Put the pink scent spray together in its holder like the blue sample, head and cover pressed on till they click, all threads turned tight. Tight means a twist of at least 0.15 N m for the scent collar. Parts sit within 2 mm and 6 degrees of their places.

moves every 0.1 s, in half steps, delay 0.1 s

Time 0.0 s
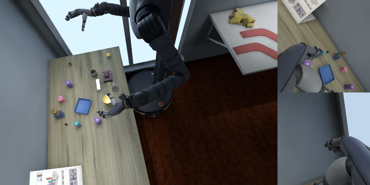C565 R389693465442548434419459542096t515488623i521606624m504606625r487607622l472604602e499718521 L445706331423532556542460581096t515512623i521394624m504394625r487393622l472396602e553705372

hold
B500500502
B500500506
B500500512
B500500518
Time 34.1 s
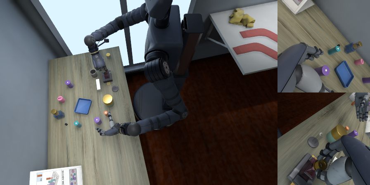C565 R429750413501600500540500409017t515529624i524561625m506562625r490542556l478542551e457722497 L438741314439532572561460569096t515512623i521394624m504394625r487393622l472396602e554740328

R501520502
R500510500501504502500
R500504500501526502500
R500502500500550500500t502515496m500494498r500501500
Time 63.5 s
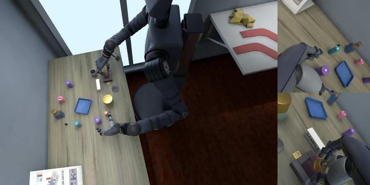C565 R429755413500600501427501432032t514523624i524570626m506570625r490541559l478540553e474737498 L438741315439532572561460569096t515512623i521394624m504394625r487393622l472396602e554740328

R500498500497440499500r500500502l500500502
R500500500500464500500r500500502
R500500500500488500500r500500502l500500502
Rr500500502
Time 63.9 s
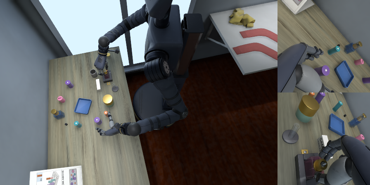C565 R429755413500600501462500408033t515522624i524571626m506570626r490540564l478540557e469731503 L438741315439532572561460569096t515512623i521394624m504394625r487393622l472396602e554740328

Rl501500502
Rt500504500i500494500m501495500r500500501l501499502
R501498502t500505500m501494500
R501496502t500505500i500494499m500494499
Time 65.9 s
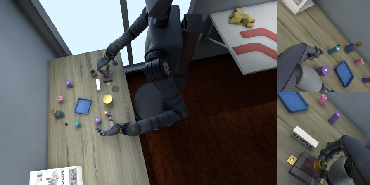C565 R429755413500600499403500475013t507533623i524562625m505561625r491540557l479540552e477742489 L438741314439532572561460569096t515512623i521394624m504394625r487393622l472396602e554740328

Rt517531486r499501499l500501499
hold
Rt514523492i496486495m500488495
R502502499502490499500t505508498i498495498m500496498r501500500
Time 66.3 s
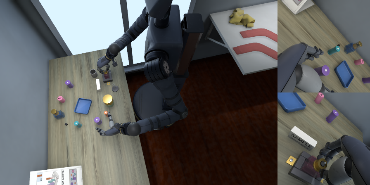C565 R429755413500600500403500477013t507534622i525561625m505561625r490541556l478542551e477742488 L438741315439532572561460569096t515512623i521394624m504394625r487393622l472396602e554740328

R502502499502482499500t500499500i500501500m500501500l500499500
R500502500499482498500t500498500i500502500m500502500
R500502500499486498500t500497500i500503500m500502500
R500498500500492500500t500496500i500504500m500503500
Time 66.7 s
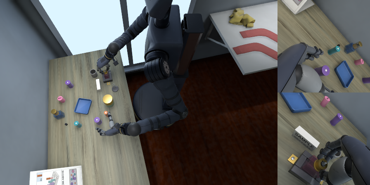C565 R429755413500600500406500466018t507531623i525564625m505564625r491541556l478541551e477742490 L438741315439532572561460569096t515512623i521394624m504394625r487393622l472396602e554740328

R500492500t504490501i500510500m500511500r499499502l501499503
R500476500t506491501i499508500r499499506
R500460500t506494501m501505500r499499505l501499506
R500458500t504498500i499501500
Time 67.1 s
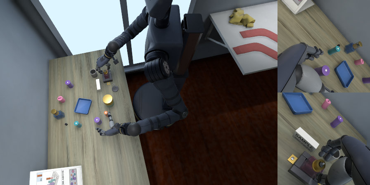C565 R429752413500600500407500464037t511522624i525573625m506574625r490540560l479540554e475741490 L438741314439532572561460569096t515512623i521394624m504394625r487393622l472396602e554740328

R500468500t503499500r500501504
R500482500l500500502
Rr500500502l500500502
Rr500500502l500500502
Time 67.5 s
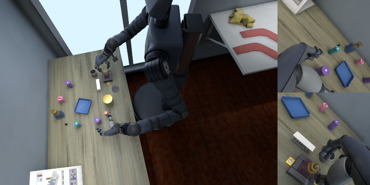C565 R429746413500600500407500464038t515520624i524573625m506573625r490541565l479539558e472739488 L438741314439532572561460569096t515512623i521394624m504394625r487393622l472396602e554740328

hold
Rr500500501
Li499500500m500507500r500502500
Li497500500m500533494r500520501l501508504
Li495500500m501555473r501551487l503537506
Lm502549457r502561457l507561486
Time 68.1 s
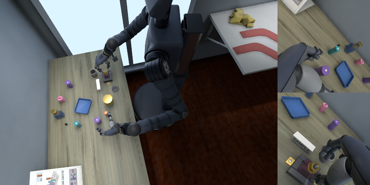C565 R429746413500600500407500464038t515520624i524573625m506573625r490540566l479539560e472739488 L438741314439532572561460569096t515512623i520394624m504407625r487400622l472398603e554740328

Li497500500m502526462r502540448l506552460
Lr502514464l504525456
Lm500503492
Lm500500494r500500498
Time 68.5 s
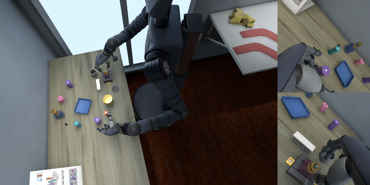C565 R429746413500600500407500464038t515520624i524573625m506573625r490540566l479539560e472739488 L438741314439532572561460569071t515512623i515395624m506456580r490460572l479462571e554740328

L500498500t500496501i500508501m500500496r500499496l500499495
L493492499498502501500t500488501i500516501
L483482498496506500500t500487501i500515501
L464470497489510501500t500487500i500513500
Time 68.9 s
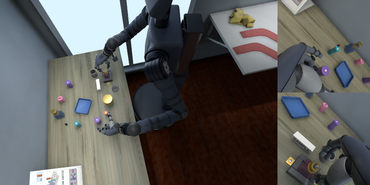C565 R429746413500600500407500464038t515520624i524573625m506573625r490540566l479539560e472739488 L438740314439532573561461569061t515507624i515404625m506457575r490460567l479461560e553740328

L443462497485514502500t500488500i500513500
L422460495482518501500t500487500i500512500
L407464492480520502500t500488500i500512500
L399476492479522503500t500489500i500511500
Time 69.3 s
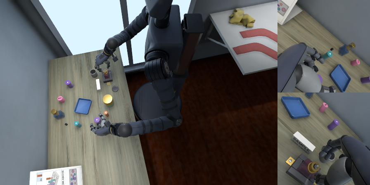C565 R429746413500600500407500464038t515520624i524573625m506573625r490540566l479539560e472739488 L426733314447540575569468565036t515490624i515422625m506457574r490460566l479461559e541738314

L398490493476522502500t500491500i500505500
L396504494477522504500t500491500i500504500
L396516494477522504500t500491498i501512497m500500499r500500499l500500499
L400530496479520503500t500499500i500502500m500499500r499500500l501500500
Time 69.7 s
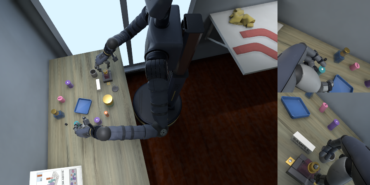C565 R429746413500600500407500464038t515520624i524573625m506573625r490540566l479539560e472739488 L404731312459551576580480557019t515478624i515431625m506457574r490460566l479461559e518731300

L405542498479520503500t501492498i501508498m500500499
L411556501477522504500t502479494i503518494m500500497r500499498l500500498
L419564502477522504500t500501501i499496501m500500501r500500501l500500501
L428576506477522504500r500500501l500500501
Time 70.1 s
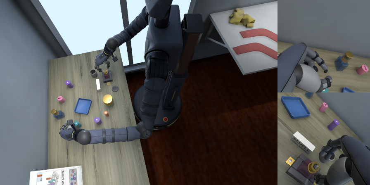C565 R429746413500600500407500464038t515520624i524573625m506573625r490540566l479539560e472739488 L384740310471563572589490545001t516466622i517444622m506456573r490460565l479461559e497726299

L439584509477520504500m500500502
L453580510480518502500
L465570510483516503500i500498500
L477550508488512502500
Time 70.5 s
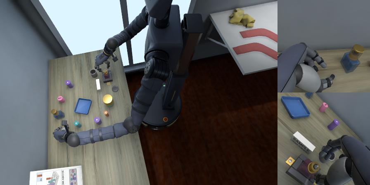C565 R429746413500600500407500464038t515520624i524573625m506573625r490540566l479539560e472739488 L371757311481574565595497531014t515474625i515433625m506456575r490460566l478461560e480726306

L489532504491506500500
L497514502496502500500
L499504503
hold
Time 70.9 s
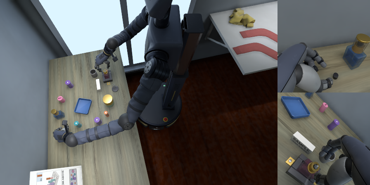C565 R429746413500600500407500464038t515520624i524573625m506573625r490540566l479539560e472739488 L367765311484578561597500525015t515474625i515432625m506456574r490460566l478461560e475725310

hold
L500500500
hold
L499502503
L498508508
L496518514
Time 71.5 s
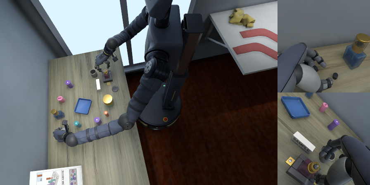C565 R429746413500600500407500464038t515520624i524573625m506573625r490540566l479539560e472739488 L367765312484578561597500526015t515474625i515432625m506456574r490460566l478461560e475726310

L494528522
L494532526
L495530523
L496524518t500494500i500504500
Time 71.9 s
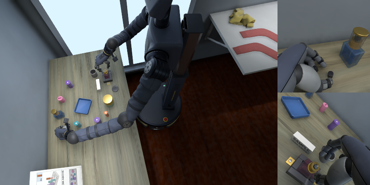C565 R429746413500600500407500464038t515520624i524573625m506573625r490540566l479539560e472739488 L366771317484578561597500526015t515474625i515432625m506456574r490460566l478461560e473727313

L497512511
L499506507t500494500i500505500
Lt500495500i500505500
Lt499495500i500505500
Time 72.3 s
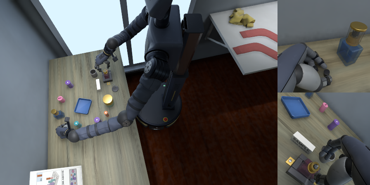C565 R429746413500600500407500464038t515520624i524573625m506573625r490540566l479539560e472739488 L365774319484578561597500526006t516468625i515437625m506456574r490460566l478461560e473729315

Lt499495500i500505500
Lt499498499i500502499
Lt500494498i501506498m500500498r500500499l500500499
Lt501491497i502509497m500500497r500500497l501500497
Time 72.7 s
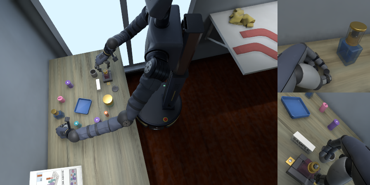C565 R429746413500600500407500464038t515520624i524573625m506573625r490540566l479539560e472739488 L365774319484578561597500526003t515466625i515439626m506456574r490460566l478461560e473729315

Rt504502501i500504501m500501501 Lt500492497i501506498m500500497
Rt529517498i501519500m500511502r500499505l500500501 Li501507498m500500497r500500497l501499497
Rt548537486i502548489m500534503r498509534l499500516 Lm500500497r500500497
Rt546555468i502557477m499563488r494551553l492521540 Lt501493498m500500497l500500498
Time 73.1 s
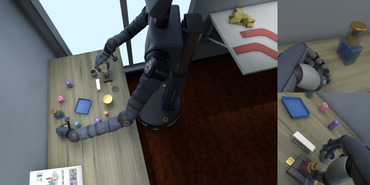C565 R429746413500600500407500464039t534529624i525587626m507581627r490539570l479539561e472739488 L365774319484578561597500526002t515465624i516440625m506456570r490460563l479460556e473729315

Rt518561457i501545475m498563476r493594530l483565536 Lm500500497r500500497l500500498
Rt491549463m498540477r495587499l480579507
Rt489526479i500509491l487554488 Lm500500497r500499498l500499498
Rt495507494i499500499m499503497r500513491l497516491
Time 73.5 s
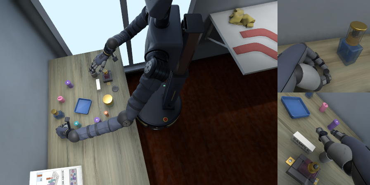C565 R429746413500600500407500464033t563598578i527641600m505650606r483632609l460609597e472739488 L365774319484578561597500526002t515465624i516440625m507456567r490460559l478460554e473729315

Rt500492507i493479517m499478515r500494504l499502499
Rt493478514i490447528m499431519r502457516l502484510 Lm500499499r500499499
Rt482466512i493423520m501402486r505415497l512442507
Rt469458500i498434505m503423457r507418460l518426477
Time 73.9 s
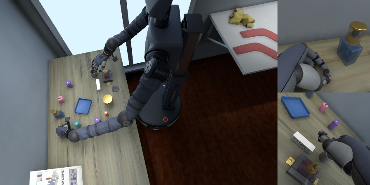C565 R429746413500600500407500464000t555587587i517601625m503600625r484608619l460605599e472739488 L365774319484578561597500526002t515465624i516440625m507455565r490459558l478459553e473729315

Rt472465492m502466457r505452451l514447458
Rt481479493i501490498l509483466
Rt492491497i500497499m500498493
Rt495498497i500497499m500499495r500500494l501500495
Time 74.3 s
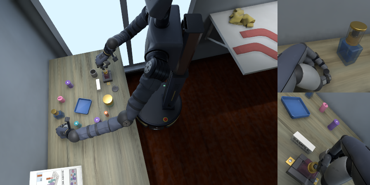C565 R429746413500600500407500464000t525546583i517551626m506544579r490540571l478538564e472739488 L365774319484578561597500526002t515465624i516440625m507455565r490458558l478459553e473729315

R501498502499498503500t497498498l500500496 L500498500t501496499i500504499m500501501
R502494503497498506500t499499498 L501492502m500501502r500500501l501500501
R506488506491496512500t499500499 L503480505500502500500
R508482510487494521500 L510464513500504500500m500500502r500500502l500500502
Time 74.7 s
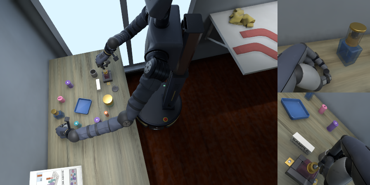C565 R429745413497600498407496463000t522544581i517547624m506543574r490540567l478538560e473739489 L365773319484578561597500525002t516465624i515440626m507456566r490458559l479459553e473729315

R508478514481494531500 L517446523500506500500
R509478516476492536500 L524432535500510500500
R508482514477490538500e560504572 L531426544500512500500
R504490511480492534500e558500564 L536426553500512500500
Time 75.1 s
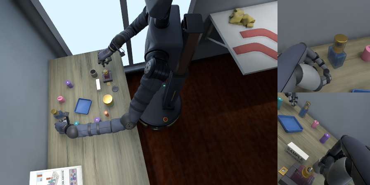C565 R430740416474595482414469460000t521544581i517547624m506543574r490540566l478538560e482741500 L370761325487578561598500520002t516465624i515440626m507456567r490458560l478459555e477729311

R502500508484494525500 L541432562502512499500
R499504503488496516500 L546442566502512499500t501495499i501506498
R498504501494496510500 L549450571502512499500
R500504500497498504500 L551456575500514500500t501494499i501506498m500500499r500500499l501500499
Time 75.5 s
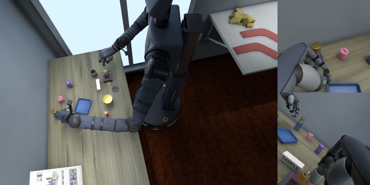C565 R430740416460587471422451461000t521544581i517547624m506543574r490540566l478538560e492741511 L379747339493578562599500511002t516466624i516440625m507456567r490458560l478459555e484729307

L553462578500514500500t500493498
L554470582502512499500
L554474582502512499500t500494498
L557480583502514499500
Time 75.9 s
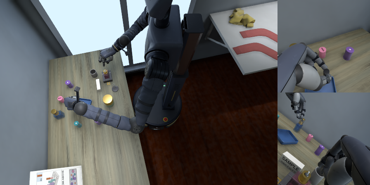C565 R430740416459586470423450461000t521544581i517547624m506543574r490540566l478538560e493741512 L391739357499578563600500502002t516465624i516440625m507456567r490458559l479459554e488730306

L557484583501514502500
L557490583500512500500
L556494585502512499500
L556498585502514499500
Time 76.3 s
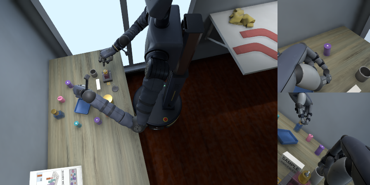C565 R430740416459586470423450461000t521544581i517547624m506543574r490540566l478538560e493741511 L404736375504578563600500493002t516465624i516440625m507456567r490458559l479459554e490733308

L558506584500514500500
L557510583500512500500t501495499i501505499
L554516582502512499500t500496499
L554524580500512500500m500500501
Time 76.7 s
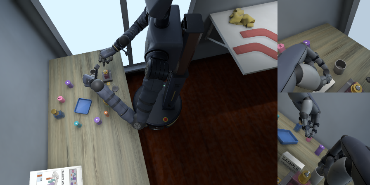C565 R430740416459586470423450461000t521544581i517547624m506543574r490540566l478538560e493741511 L417737394510578562599500483002t516465624i516440625m507456567r490458559l479459554e491737313

L550528573500512500500r500500501l500500501
L543530561500510500500
L532526546500508500500
L521520530
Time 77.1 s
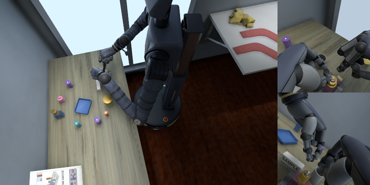C565 R430740416459586470423450461000t521544581i517547624m506543574r490540566l478538560e493741511 L427743409516578561597500475003t516466624i516440625m507456567r490458560l478459555e493743321

L510512515500502500500
hold
hold
hold
R501502497 L498504501
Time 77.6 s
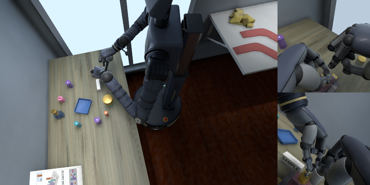C565 R430740416459586470423450461000t521544581i517547624m506543574r490540566l478538560e493741511 L429746412516578561597500474003t516466624i516440625m507456567r490458560l478459555e494744323

R502504495 L498508501
R502506492 L500510500
R501510490 L500510500
R502514492 L500510500
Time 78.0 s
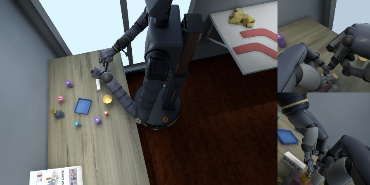C565 R430741415459586470423450461000t521544581i517547624m506543574r490540566l478538560e493742510 L429747412516578561597500474003t516466624i516440625m507456567r490458560l478459555e495745323

R501514497
R500512500
R500508500 L500502500
hold
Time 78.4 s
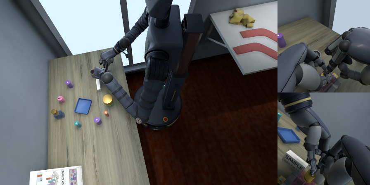C565 R430744414459586470423450461000t521544581i517547624m506543574r490540566l478538560e495743510 L429748412516578561597500474003t516466624i516440625m507456567r490458560l478459555e495745323

hold
hold
R501502502
R501506502
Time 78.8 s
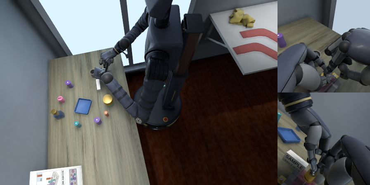C565 R430744414459586470423450461000t521544581i517547624m506543574r490540566l478538560e495743510 L429748412516578561597500474003t516466624i516440625m507456567r490458560l478459555e496745323

R500510500 L500502500
R500516500 L500504500
R500518500
R500520500 L500506500
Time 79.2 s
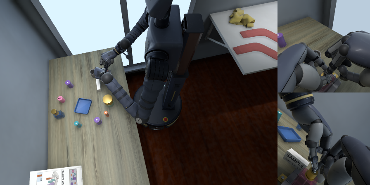C565 R430746414459586470423450461000t521544581i517547624m506543574r490540566l478538560e496743510 L429749412516578561597500474003t516466624i516440625m507456567r490458560l478459555e496745323

R500524500 L500506500
R497530499 L500506500
R497530499i500501500
R497530499
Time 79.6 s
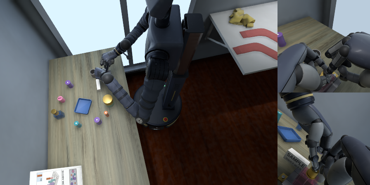C565 R431748414458586470423449461000t521544581i517548625m506543574r490540566l478538560e498743510 L429750412516578560597500474002t515465624i516439626m507456568r490458560l478459555e496745323

R497524499
hold
hold
R496516497 Lt501498499i500503499
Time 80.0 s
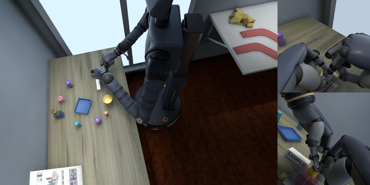C565 R431748414458585469424448461000t521544580i517548624m506543574r490540566l478538560e499743511 L429750412516578561597500474002t515465624i516439626m507456568r490458560l478459555e496745323

R497508499 L497498499t501500500i501500500
R500492500 L497494495t500502500i500498500
R506472503 L496486489t500503500i500497500
R521458509e489492509 L495478482t500504500i499496500
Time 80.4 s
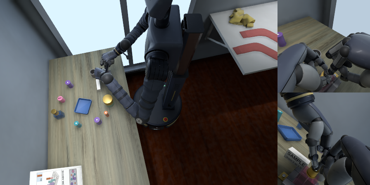C565 R431747415459586470423450461000t521544580i517547624m506543574r490540566l478538560e498743510 L429749411516578561597500474005t515467624i516438626m507456568r490458560l478459555e496745323

R534456516i500501500 L496474477t500507500i499494500m500500502r500500501l500501501
R532466517 L497478481r500501503l500500502
R523478512i500501500 L498484488m500500502r500502503l500500502
Ri500501500 L499492494m499500502r500501503l500500502
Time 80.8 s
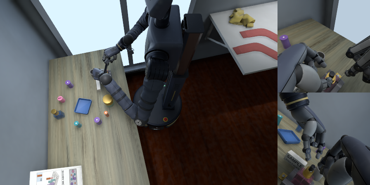C565 R437739418459586470423450461000t521544580i518546624m506543574r490540566l478538560e497742512 L428744407516578561597500474014t515474624i515432626m507456569r490459562l478460556e495743320

R501498502 Lm499500502
Ri500501500 Lm500500502r500500502l500500501
Li500501500m500500502l500500501
Lm500500502
Ri500501500 L499500498m500500502l501501502
Rt500501502i499504501 Ll501501501
Rt499500515i497518505 L500500500
